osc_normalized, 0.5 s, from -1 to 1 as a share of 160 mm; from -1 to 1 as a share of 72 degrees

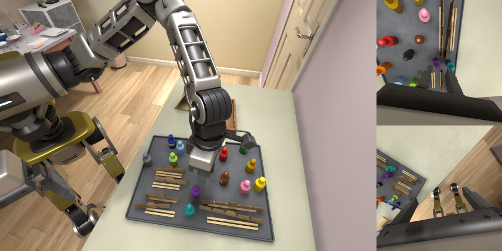R 403 16 267, 0 0 -100, 0 -100 0, 110. L 483 325 137, 12 -15 -98, 50 -85 19, 34. Base. Camera 623 184 560, -54 38 -75, 62 79 -4

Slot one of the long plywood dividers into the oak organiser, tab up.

[0.000, 0.000, 0.000, 0.000, 0.000, 0.000, -1.00, 0.280, 0.051, -0.063, -0.123, 0.090, 0.640, 0.39, 0.000, 0.000, 0.000]
